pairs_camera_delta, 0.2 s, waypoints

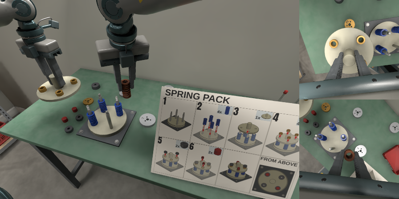R -82 -48 490, -9 57 82, 94 -23 27, 29. L -374 -71 577, 0 75 66, 96 19 -21, 34. Base. Head 17 41. Camera 521, 0 -75 -66

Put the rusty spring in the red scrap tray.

R: position x=+63 y=+2 z=+28 rotation rx=-0.1 ry=+6.0 rz=+5.3 grip=-29 | L: position x=+0 y=-2 z=-3 rotation rx=+0.1 ry=+0.0 rz=+0.0 grip=-10 | base forward=+0 left=+0 turn_left=+0.0
